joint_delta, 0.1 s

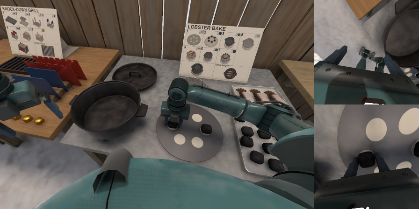R joints 44 40 -61 108 57 -97 82, 405 -170 20, 0 0 -100, -42 -91 0, 48. L joints 90 64 -82 119 -86 96 -108, 392 267 208, 1 0 -100, 29 -96 1, 110. Torso joints 321. Base. Camera 105 -19 526, 64 -16 -75, -25 -97 0

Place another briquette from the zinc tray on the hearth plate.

R500500500500500500500505 B500500500
